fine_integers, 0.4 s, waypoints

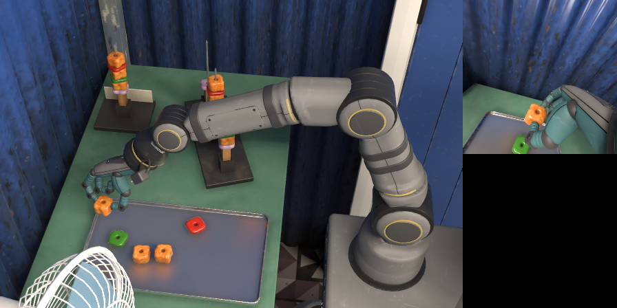R 589 64 883, 13 39 -91, 95 -31 0, 14, tips 14 20 91, 14 57 92, 6 36 54. Base. Camera 260 753 1814, 10 -67 -74, -99 -14 0
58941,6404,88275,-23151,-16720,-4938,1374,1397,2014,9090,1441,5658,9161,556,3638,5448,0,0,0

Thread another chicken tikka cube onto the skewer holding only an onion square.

55393,-3849,92513,-25755,-13313,-5417,0,1394,2377,8949,1465,5215,9042,556,3738,5348,11,-3,2
